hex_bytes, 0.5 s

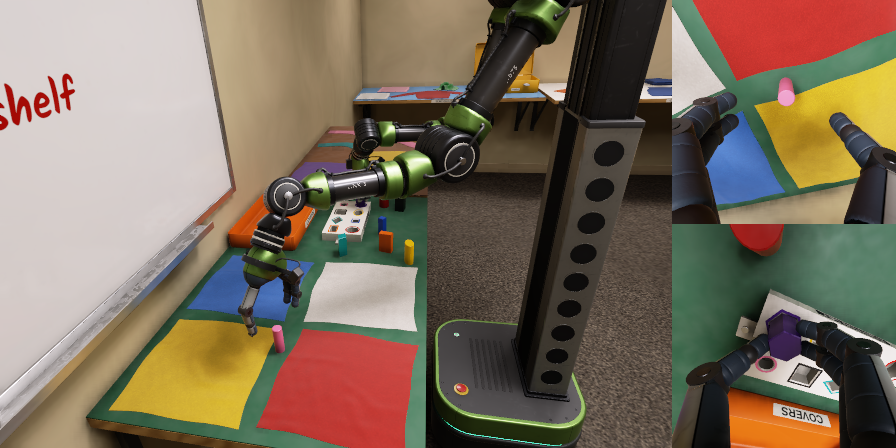R 53 554 1280, -1 100 -4, 30 -3 -95, 23, tips 0 -20 145, 12 20 146, -12 20 146. L -156 521 640, 0 100 0, -60 0 -80, 90, tips 0 55 145, 12 -53 147, -12 -53 147. Base. Camera 614, -3 46 89, 100 6 0

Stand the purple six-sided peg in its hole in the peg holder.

800800800800800800C3E8007198518008DD8388008E083880080080080080080047A800800800800800800800800800800800800
